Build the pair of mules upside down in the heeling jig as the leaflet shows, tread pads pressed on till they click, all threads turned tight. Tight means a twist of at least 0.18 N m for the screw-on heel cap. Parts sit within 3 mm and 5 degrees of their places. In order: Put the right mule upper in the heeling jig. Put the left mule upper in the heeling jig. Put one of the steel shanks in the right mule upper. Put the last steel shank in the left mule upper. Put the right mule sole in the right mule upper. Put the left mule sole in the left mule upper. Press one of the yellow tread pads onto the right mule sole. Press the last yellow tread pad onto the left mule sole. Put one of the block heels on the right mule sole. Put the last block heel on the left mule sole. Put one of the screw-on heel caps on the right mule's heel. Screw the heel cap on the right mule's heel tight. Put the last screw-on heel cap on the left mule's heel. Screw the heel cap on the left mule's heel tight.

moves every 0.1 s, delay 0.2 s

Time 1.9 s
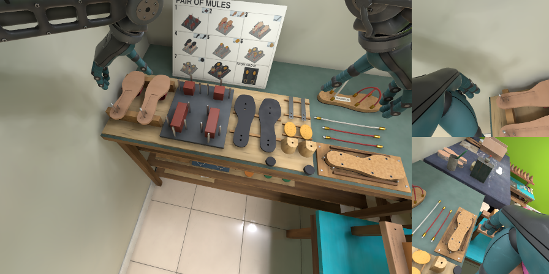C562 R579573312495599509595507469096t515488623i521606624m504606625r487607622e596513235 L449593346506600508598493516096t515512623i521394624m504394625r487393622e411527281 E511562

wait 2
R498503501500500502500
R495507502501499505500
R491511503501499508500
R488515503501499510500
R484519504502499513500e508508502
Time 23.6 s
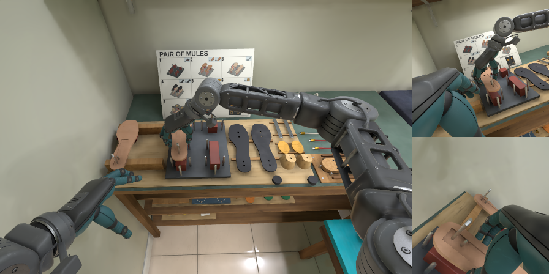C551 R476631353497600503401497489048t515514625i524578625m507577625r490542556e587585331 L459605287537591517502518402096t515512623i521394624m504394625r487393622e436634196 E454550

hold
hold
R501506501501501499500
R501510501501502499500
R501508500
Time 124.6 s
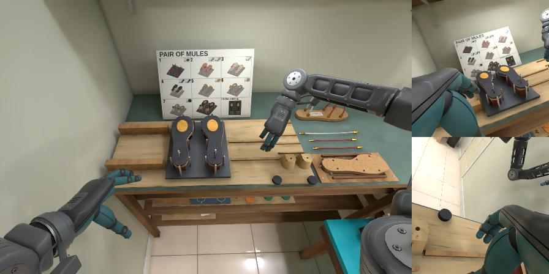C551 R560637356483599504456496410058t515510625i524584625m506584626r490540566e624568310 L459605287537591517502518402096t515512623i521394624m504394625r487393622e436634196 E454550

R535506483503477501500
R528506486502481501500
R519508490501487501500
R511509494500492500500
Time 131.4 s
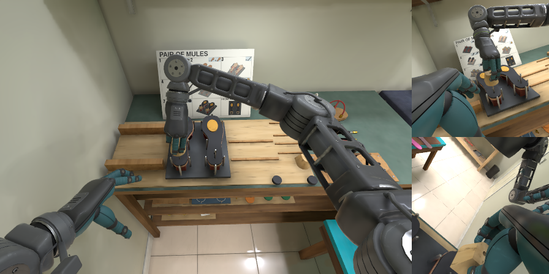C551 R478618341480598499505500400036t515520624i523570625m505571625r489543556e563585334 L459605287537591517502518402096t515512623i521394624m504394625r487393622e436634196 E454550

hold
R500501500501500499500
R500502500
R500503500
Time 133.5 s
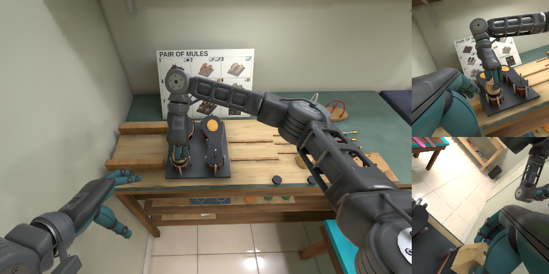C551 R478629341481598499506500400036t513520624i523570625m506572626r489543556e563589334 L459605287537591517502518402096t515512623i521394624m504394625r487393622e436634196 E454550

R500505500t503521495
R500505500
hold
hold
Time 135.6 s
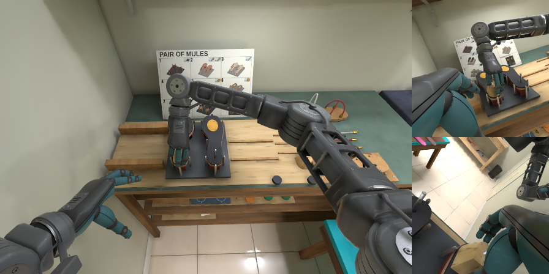C551 R478632341480598499506500400058t515510624i524583625m507584626r490540566e564590333 L459605287537591517502518402096t515512623i521394624m504394625r487393622e436634196 E454550

R505481501
R513477501e512489502
R528480501e528488501
R543488502500501500500
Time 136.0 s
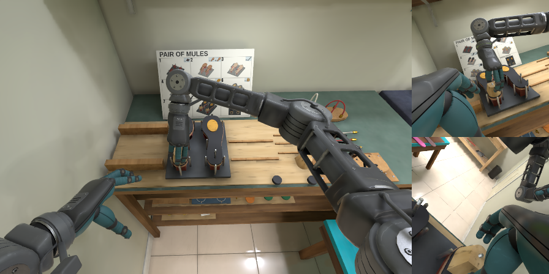C551 R479629341480598499506500400058t515510624i524583625m507583626r490540566e564588334 L459605287537591517502518402096t515512623i521394624m504394625r487393622e436634196 E454550

R553497502
R557502502
R557506503
R557508503
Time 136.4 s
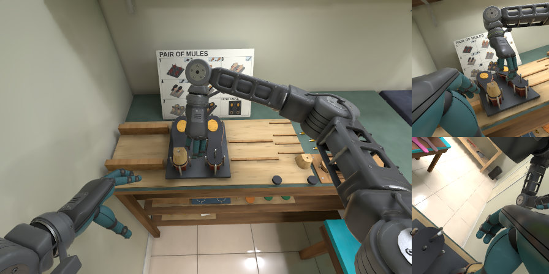C551 R492622342480598500505501400058t515510624i524583625m507583626r490540566e580584333 L459605287537591517502518402096t515512623i521394624m504394625r487393622e436634196 E454550

R557509503499501500500
R557510503
R556511503
R556511503500500500500
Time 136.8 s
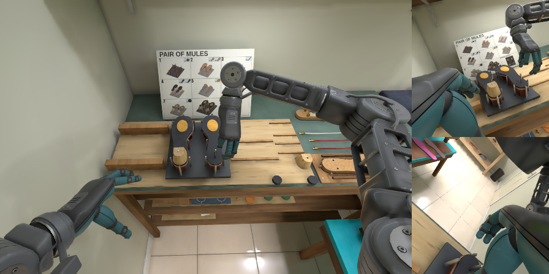C551 R516624343480598500505501400058t515510624i524583625m507583626r490540566e601580326 L459605287537591517502518402096t515512623i521394624m504394625r487393622e436634196 E454550

R556510502
R557510503
R556510503500501500500
R556510503e523484475
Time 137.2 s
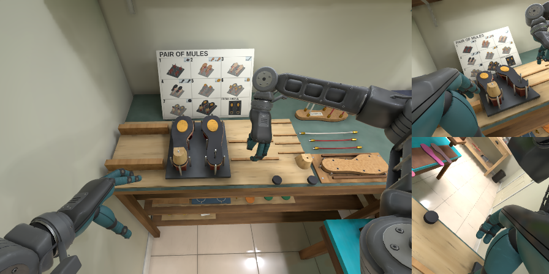C551 R543629344479598500504501400058t515510624i524583625m507583626r490540566e617572316 L459605287537591517502518402096t515512623i521394624m504394625r487393622e436634196 E454550

R556510503
R556510503
R555510502
R552510503500501499500
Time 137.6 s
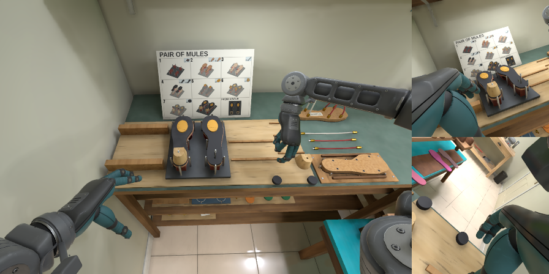C551 R564633345479598500503501400058t515510624i524583625m507583626r490540566e627564305 L459605287537591517502518402096t515512623i521394624m504394625r487393622e436634196 E454550

R545510502
R536510502
R524510501
R514510501
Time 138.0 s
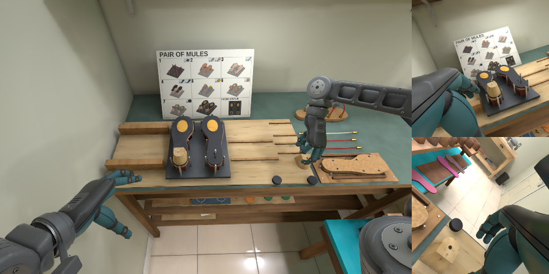C551 R589638346479598500502501400058t515510624i524583625m507583626r490540566e632560298 L459606287537591517502518402096t515512623i521394624m504394625r487393622e436634196 E454550

R506506500
hold
hold
hold
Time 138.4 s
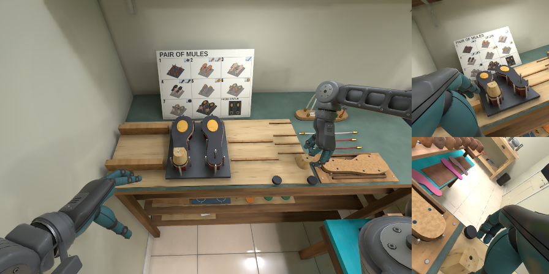C551 R596642346479598500502501400058t515510624i524583625m507583626r490540566e632559297 L459606287537591517502518402096t515512623i521394624m504394625r487393622e436634196 E454550

hold
R499500501
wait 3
R500507500500500501500
R500514499
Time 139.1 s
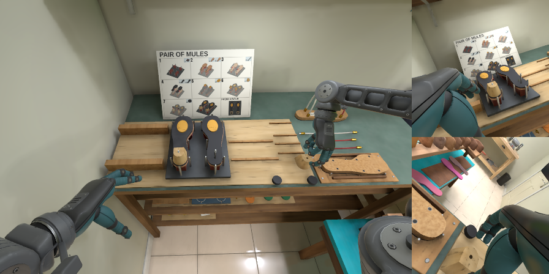C551 R596642347480598501502501400058t515510624i524583625m507583626r490540566e632559297 L459606287537591517502518402096t515512623i521394624m504394625r487393622e436634196 E454550

R500516499
R500514499
R500511500
R501509500
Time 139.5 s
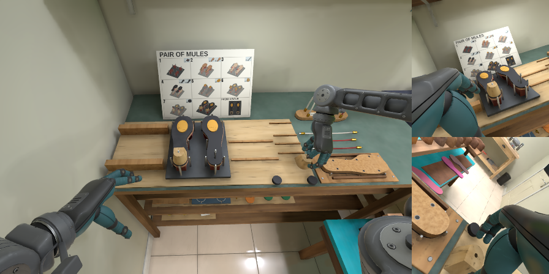C551 R596646346479598501502501400058t515510624i524583625m507583626r490540566e631560298 L459606287537591517502518402096t515512623i521394624m504394625r487393622e436634196 E454550

R500506500
R500504500
hold
hold
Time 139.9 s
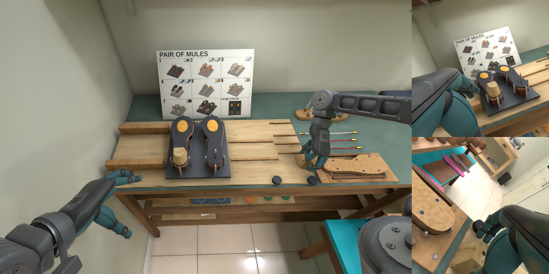C551 R596650346479598501502501400058t515510624i524583625m507583626r490540566e631561300 L459606287537591517502518402096t515512623i521394624m504394625r487393622e436634196 E454550

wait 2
Rt500505500i500495500m500495500
hold
Ri500495500m500494500
Rt500504500i500495500m500494500
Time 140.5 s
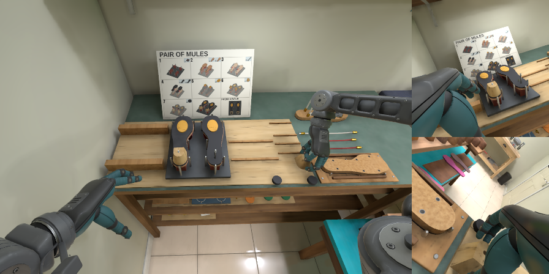C551 R596651346479598501502501400054t515512624i524581625m507581626r490540566e631561300 L459606287537591517502518402096t515512623i521394624m504394625r487393622e436634196 E454550

Rt500504500i500495500m500494500
Rt500504500i500495500m500494500
Rt500504500i500495500m500494500
Rt500499500i500495500m500499499
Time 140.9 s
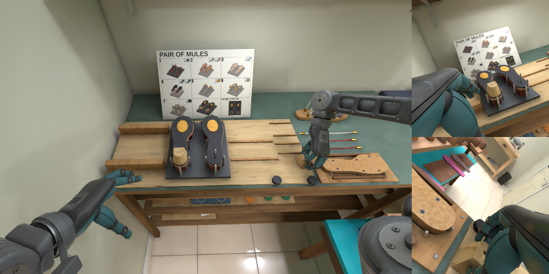C551 R596651346479598501502501400042t515517625i524575625m507574626r490540566e631561300 L459606287537591517502518402096t515512623i521394624m504394625r487393622e436634196 E454550

Ri500495500
Rt500508499i499498500m500495499r500500499
Rt501518497i499496499m499492498r500500497
hold
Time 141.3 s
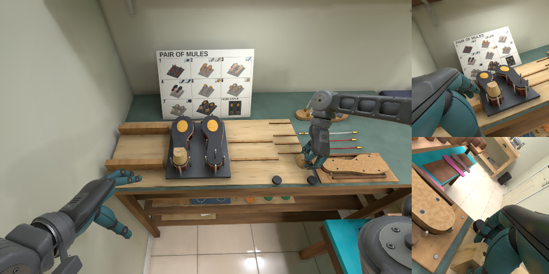C551 R596651346479598501502501400041t515516625i524571626m507572625r490540566e631561300 L459606287537591517502518402096t515512623i521394624m504394625r487393622e436634196 E454550

R500499500i500495499m500493498r500500497
R499496500t501516497i499493498m500491497r500500497
R498491500m500490497
R492486500t501517497r500500497
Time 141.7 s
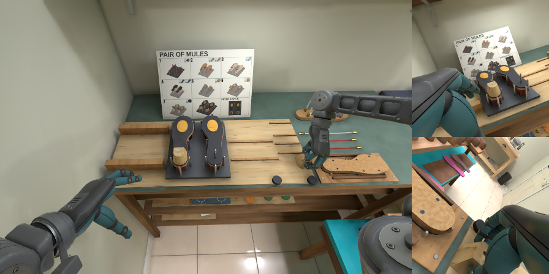C551 R596651346479598501502501400037t515519624i524571625m506571625r490540563e631561300 L459606287537591517502518402096t515512623i521394624m504394625r487393622e436634196 E454550

R483482499r500501497
R471480498
R462479498t501518496i499493499r500501497
R454479498m500490497r500501498
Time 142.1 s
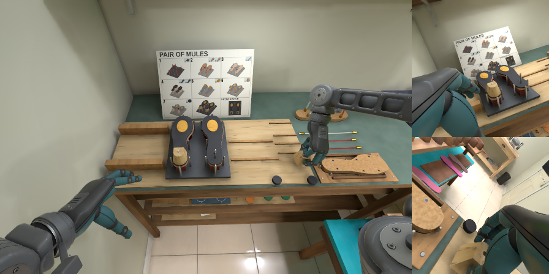C551 R591644346479598501502501400037t515519624i523571625m506571625r490541559e631560299 L459606287537591517502518402096t515512623i521394624m504394625r487393622e436634196 E454550

R450479498t500519496
R448480497i499492498r500501499
R448481497m500489496r500501499
R448481497
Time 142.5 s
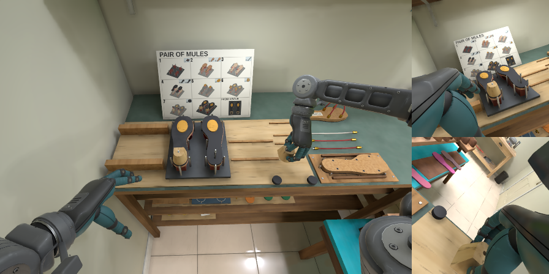C551 R571635345479598501502501400037t515519624i523571625m506571625r490542557e629562302 L459606287537591517502518402096t515512623i521394624m504394625r487393622e436634196 E454550

R448481497t501520495
R448482497i499492498m500488496
R448482497500501500500t501521495i499491498
R448481497
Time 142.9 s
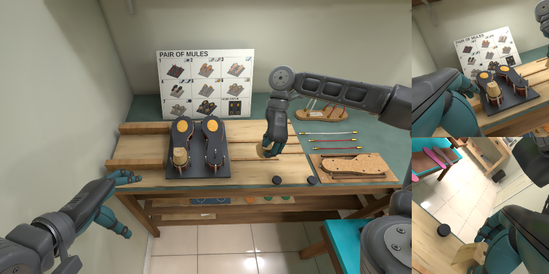C551 R549627344479598500502501400037t515519624i523571625m506571625r490543556e622568311 L459606287537591517502518402096t515512623i521394624m504394625r487393622e436634196 E454550

R449481497
R449482497
R451484497
R458489497
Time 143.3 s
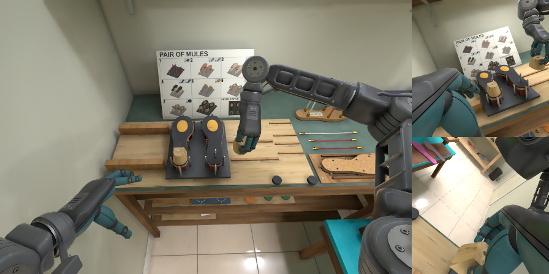C551 R528619343479598501502501400036t515519624i524571625m506571625r490543556e610575321 L459606287537591517502518402096t515512623i521394624m504394625r487393622e436634196 E454550

R466494498
R478501498
R488507499
R496507500
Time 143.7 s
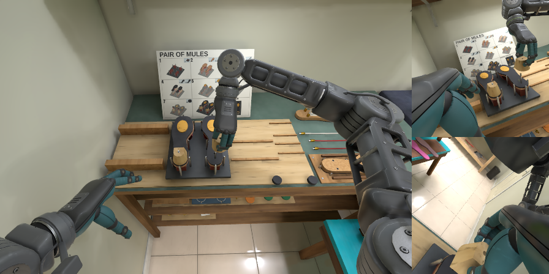C551 R511615342479598500502501400036t515519624i524571625m506571625r490543556e596581329 L459606287537591517502518402096t515512623i521394624m504394625r487393622e436634196 E454550

hold
hold
hold
hold
hold
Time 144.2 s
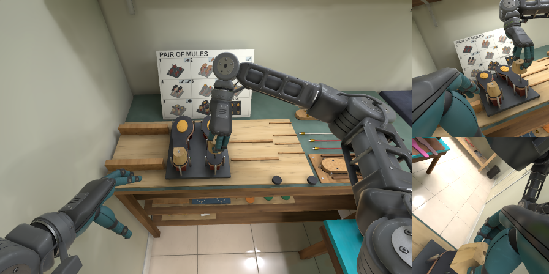C551 R509617342479598500502501400036t515519624i524571625m506571625r490543556e593582329 L459606287537591517502518402096t515512623i521394624m504394625r487393622e436634196 E454550

hold
R501500499
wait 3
R499503501499497500500
R499506501499494500500
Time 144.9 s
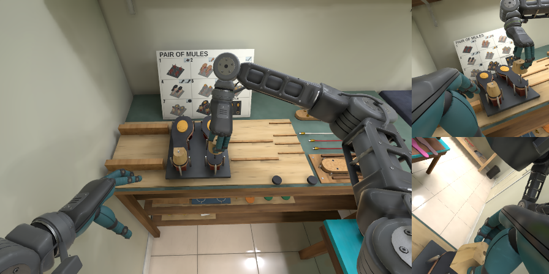C551 R509617341479598500501501400036t515519624i524571625m506571625r490543556e594582329 L459606287537591517502518402096t515512623i521394624m504394625r487393622e436634196 E454550

R499505501
R500502500500498500500
hold
hold
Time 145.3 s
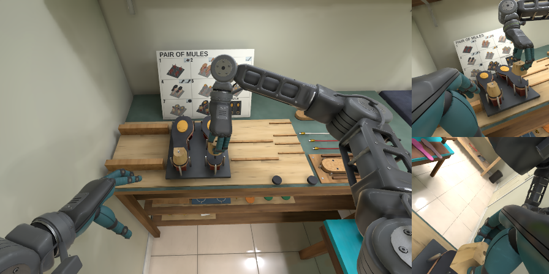C551 R509619342479598498507500400036t515519624i524571625m506571625r490543556e592583330 L459606287537591517502518402096t515512623i521394624m504394625r487393622e436634196 E454550

R500501500
R500502501
R500503501
R500503500
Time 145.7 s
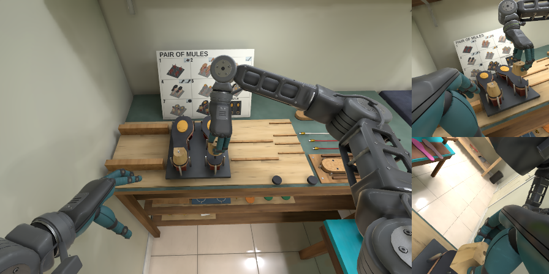C551 R509620342479598498507500400036t515519624i524571625m506571625r490543556e592583330 L459606287537591517502518402096t515512623i521394624m504394625r487393622e436634196 E454550

R500504500
R500504500
hold
hold
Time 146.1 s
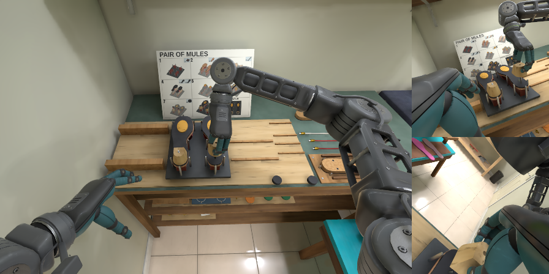C551 R509621342479598498507500400036t515519624i524571625m506571625r490543556e592583330 L459606287537591517502518402096t515512623i521394624m504394625r487393622e436634196 E454550

hold
R500505500
R500510500501500500500e501499500
R500512500e502497500
R500512500e503499499
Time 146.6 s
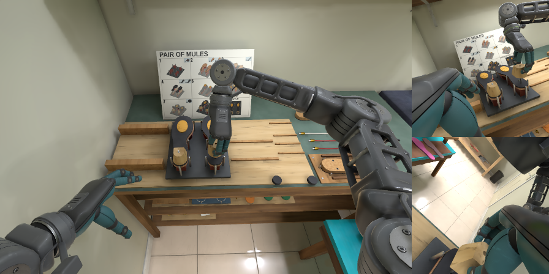C551 R509622342479598498507500400036t515519624i524571625m506571625r490543556e592584330 L459606287537591517502518402096t515512623i521394624m504394625r487393622e436634196 E454550

R501512500e501504499
R500512500e501504499
R500509500
R500507500
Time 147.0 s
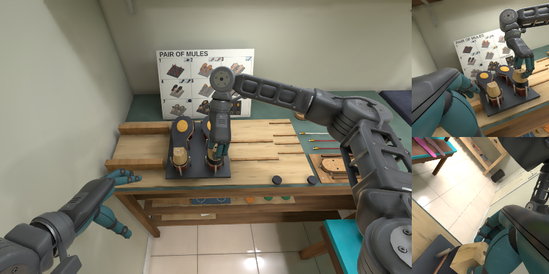C551 R509628342479598499507501400036t515519624i524571625m506571625r490543556e593583329 L459605287537591517502518402096t515512623i521394624m504394625r487393622e436634196 E454550

R500506500
R500506500
R500505500
R500504500t500521495i499492498m499487495
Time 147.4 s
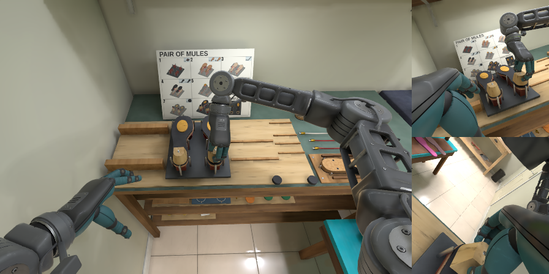C551 R509631342479598499507501400036t515519624i524571625m506571625r490543556e593584329 L459605287537591517502518402096t515512623i521394624m504394625r487393622e436634196 E454550

hold
R500501500
hold
hold
Rt500511498i500496499m500493498
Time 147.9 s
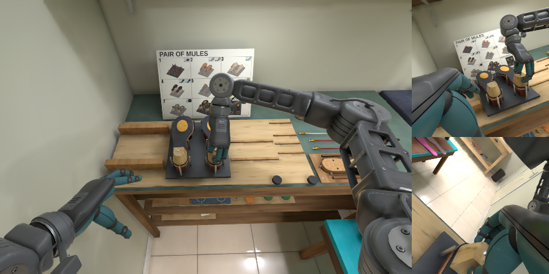C551 R509632342479598499507501400037t515519624i524571625m506571625r490543556e593585329 L459605287537591517502518402096t515512623i521394624m504394625r487393622e436634196 E454550

R500501500t501500500i500500501m500499500
Rt500498500i500502500m500502500
Rt500496500i500504500m500504500
R500500500t500492500i500509500m500511500r500499502
R500498500i500509500m500511500r500498506
R500494500t500497500m501507500r500498508
R500488500m501501500r500498506
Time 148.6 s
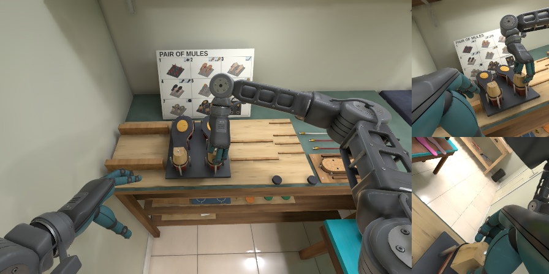C551 R509632342479598499507501400046t515514624i524575625m506576625r490543556e593585329 L459605287537591517502518402096t515512623i521394624m504394625r487393622e436634196 E454550

R503480499500501500500r500499504
R507475499500502499500t500501500r500500503
R506482499
hold
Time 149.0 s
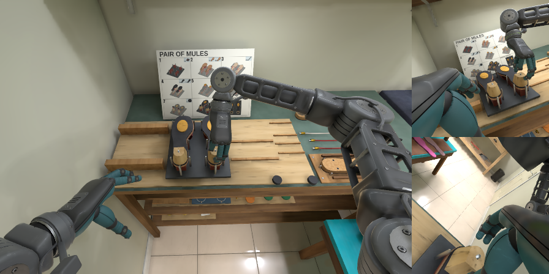C551 R510626341479598499506501400056t515511624i524582625m507582625r490540564e593583329 L459605287537591517502518402096t515512623i521394624m504394625r487393622e436634196 E454550

hold
hold
R509501499500501500500t500505500i500495500m500495500
R518503498500503499500i500498500m500497500
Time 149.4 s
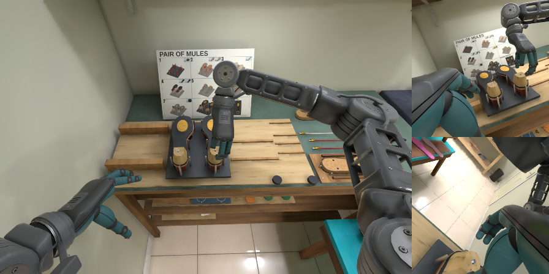C551 R511623341480598499506501400055t515512624i524582625m507582625r490540566e595582329 L459605287537591517502518402096t515512623i521394624m504394625r487393622e436634196 E454550

R528506496499506498500i500496500m500496500
R535509494499507498500t500506499i500497500m500497499r500500499
R544511493499508497500t500499500i500500501m500499500r500499500
R550513492499509496500t501507499i500497500m500496499r500500499
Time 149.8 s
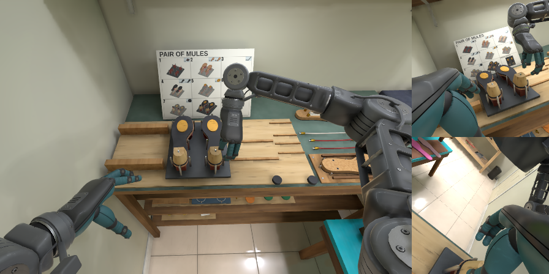C551 R520625340482598500500500400047t515516624i524578625m506578625r490540566e601580326 L459605287537591517502518402096t515512623i521394624m504394625r487393622e436634196 E454550

R552514492499510496500t500498501i500499500m500500501r500500501
R552514492499510497500m500501500
R551514492499510497500i500501500
R552514492499509496500t500499500m500501500e527477468
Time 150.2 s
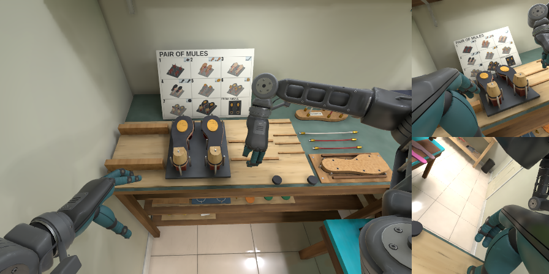C551 R540630337487599501486500401042t515519624i524576625m506575625r490540566e618572316 L459605287537591517502518402096t515512623i521394624m504394625r487393622e436634196 E454550

R552514492499509496500e524481468
R551514492499510497500e519479469
R552514492499510496500e515479471
R552514492499509496500
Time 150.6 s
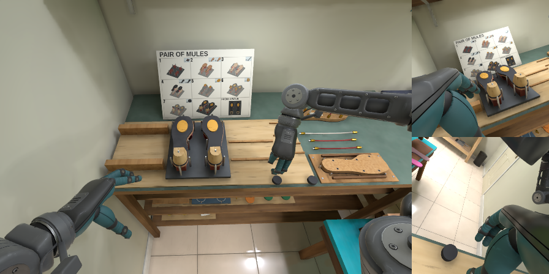C551 R563637333492600502472499404045t515517625i524577625m507577625r490540566e629562302 L459605287537591517502518402096t515512623i521394624m504394625r487393622e436634196 E454550

R550514493500509496500
R548514493499509496500
R541513494499508497500
R533512495500506498500
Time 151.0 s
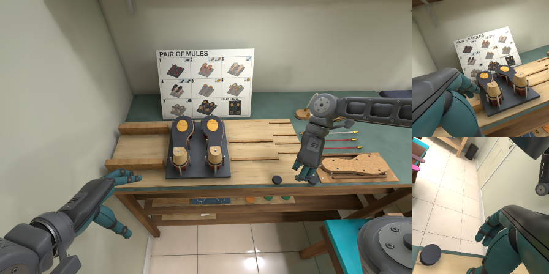C551 R584643330497600502459500409045t515517625i524577625m507577625r490540566e635553290 L459605287537591517502518402096t515512623i521394624m504394625r487393622e436634196 E454550

R522511497500504498500
R513510498
R505506499
hold
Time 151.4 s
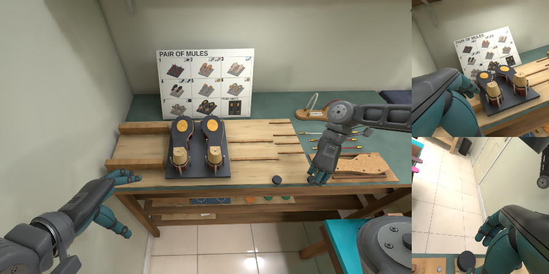C551 R596647328500600501452501412045t515517625i524577625m507577625r490540566e636550285 L459605287537591517502518402096t515512623i521394624m504394625r487393622e436634196 E454550

hold
R500500500
hold
R500503500500501500500
R500509501
R499512501
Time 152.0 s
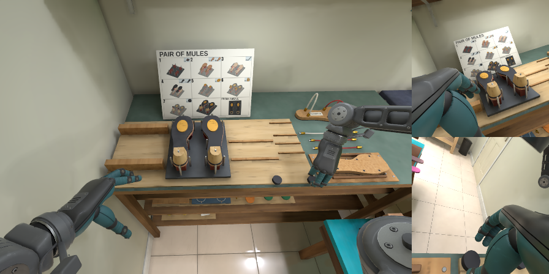C551 R598649328500600501452501412045t515517625i524577625m507577625r490540566e636551285 L459605287537591517502518402096t515512623i521394624m504394625r487393622e436634196 E454550

R499510500
R500508500
R500507500
R500505500
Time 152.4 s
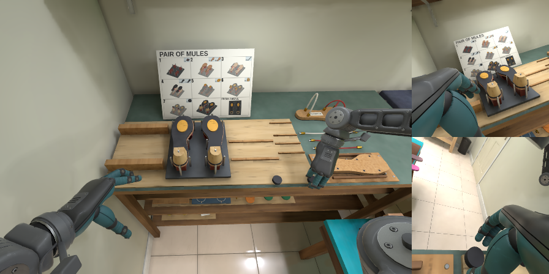C551 R597653328500600501451501413045t515517625i524577625m507577625r490540566e636552287 L459605287537591517502518402096t515512623i521394624m504394625r487393622e436634196 E454550

R500503500
R500502500
hold
hold
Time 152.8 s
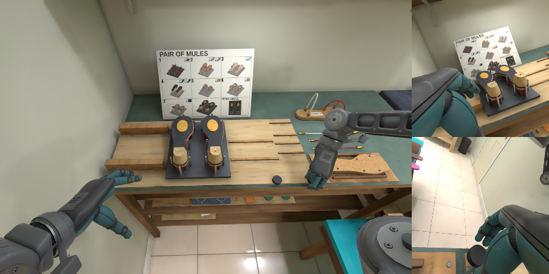C551 R598655328500600501451501413045t515517624i524577625m507577625r490540566e636553288 L459605287537591517502518402096t515512623i521394624m504394625r487393622e436634196 E454550

Rt500505500i500495500m500495500
hold
Ri500495500m500495500
Rt500505500i500495500m500495500
Rt500505500i500495500m500495500
Rt500505500i500495500m500495500
